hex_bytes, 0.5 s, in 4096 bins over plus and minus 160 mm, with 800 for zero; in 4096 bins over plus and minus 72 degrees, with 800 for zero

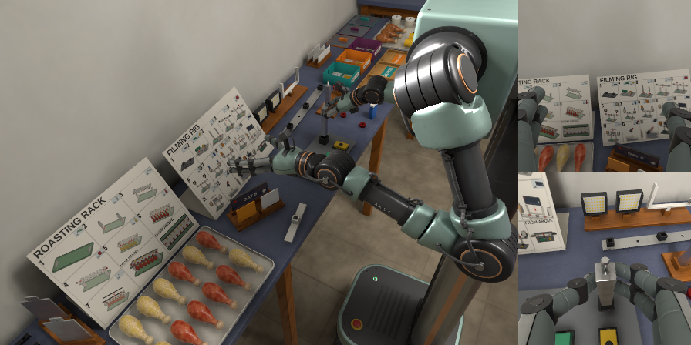R 162 835 1162, -63 63 46, 58 -2 81, 13, tips 0 -14 143, 12 16 145, -12 16 145. L -85 617 712, -81 18 56, 59 11 80, 126, tips 0 75 145, 12 -74 147, -12 -74 147. Base. Camera 1000, -8 69 72, 99 11 0

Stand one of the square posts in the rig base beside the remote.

7CE7F98377DF8047FAFFF800800800800800800800800800800800800800800800000800800800800800800800800800800800800
